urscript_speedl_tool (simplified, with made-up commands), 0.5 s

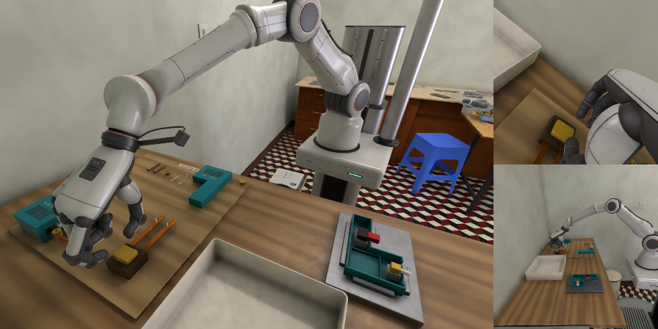R -252 373 308, -2 100 -3, -40 -4 -91, 22, tips 24 37 154, 24 97 157, 9 62 105, -14 57 94, -30 56 84. Base. Camera 433, 0 51 86, 100 0 0

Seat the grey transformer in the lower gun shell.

speedl(in_tool([0.008, -0.003, 0.019, 0.00, 0.00, 0.00]), a=5)
rq_move(215)
set_thumb([0.000, 0.000, 0.000])
set_index([0.000, 0.000, 0.000])
set_middle([0.000, 0.000, 0.000])
set_ring([0.000, 0.000, 0.000])
set_little([0.000, 0.000, 0.000])
set_base([0.000, 0.000, 0.000])
